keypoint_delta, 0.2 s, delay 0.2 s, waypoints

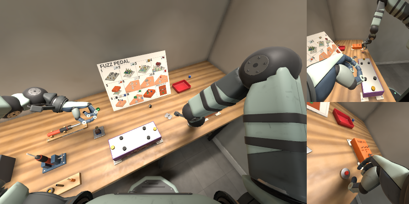R 225 588 323, 0 100 0, 65 0 76, 15, tips 14 20 91, 14 59 92, 5 36 62, -8 34 55. L -241 414 226, 51 66 -56, -75 1 -66, 0, tips 14 -33 90, 17 -42 92, 6 -37 57, -8 -35 51. Base. Head 0 52. Camera 646, 0 78 62, 100 0 0

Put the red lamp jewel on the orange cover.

R502521507505501505497501496t501506499i501494498m500500499r500500499 L500500500t500499499i499502498m500500500r500500500 B500500500 E496499
